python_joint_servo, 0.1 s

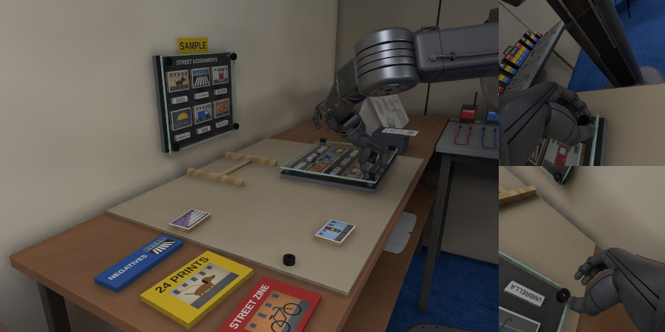R joints 93 67 -113 108 46 -58 80, 536 -344 102, 0 0 -100, 93 -36 0, 26, tips 12 20 104, 20 58 105, 5 59 105, -8 34 55, -18 33 50. L joints 87 20 -113 95 125 -63 -94, 370 8 58, 1 0 -100, 89 46 1, 12, tips 15 -28 104, 20 -51 104, 5 -54 105, -8 -35 47, -18 -35 43. Torso joints 723. Base. Camera 391 951 394, 30 -90 -32, -95 -31 -2
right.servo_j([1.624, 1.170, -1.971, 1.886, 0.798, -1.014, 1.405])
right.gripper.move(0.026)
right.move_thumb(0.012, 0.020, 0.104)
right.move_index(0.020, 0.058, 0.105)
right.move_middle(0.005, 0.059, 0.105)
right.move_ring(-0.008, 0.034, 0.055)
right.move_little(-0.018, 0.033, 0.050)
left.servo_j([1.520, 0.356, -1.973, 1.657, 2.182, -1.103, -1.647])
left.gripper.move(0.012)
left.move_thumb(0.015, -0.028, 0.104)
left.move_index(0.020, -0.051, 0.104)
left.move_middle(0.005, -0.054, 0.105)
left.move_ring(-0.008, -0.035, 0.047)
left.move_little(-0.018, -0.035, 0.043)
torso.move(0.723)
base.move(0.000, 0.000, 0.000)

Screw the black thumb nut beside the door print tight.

right.servo_j([1.624, 1.172, -1.972, 1.888, 0.797, -1.014, 1.405])
left.servo_j([1.525, 0.317, -1.971, 1.623, 2.201, -1.169, -1.732])
left.gripper.move(0.013)
left.move_thumb(0.016, -0.027, 0.104)
left.move_index(0.021, -0.052, 0.104)
left.move_middle(0.005, -0.055, 0.105)
left.move_ring(-0.008, -0.034, 0.047)
left.move_little(-0.018, -0.034, 0.044)
